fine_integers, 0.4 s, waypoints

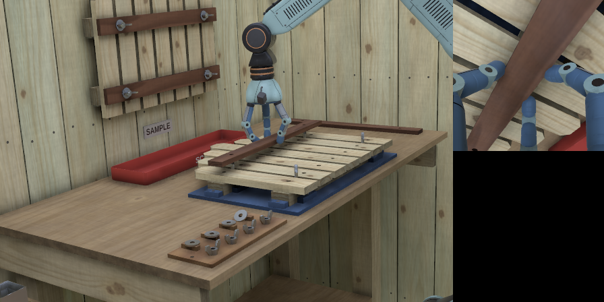R 492 99 88, -3 0 -100, 99 -13 -3, 46, tips 0 -37 147, 24 14 145, -24 14 145. Base. Camera -215 1596 467, 47 -85 -24, -88 -47 -6
49193,9935,8822,-23489,-20535,382,4554,0,-3666,14682,2392,1432,14513,-2379,1434,14534,0,0,0

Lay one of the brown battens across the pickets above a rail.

49193,9935,7822,-23485,-20538,387,2876,0,-2316,14303,1692,1032,14213,-1679,1034,14234,-6,35,0
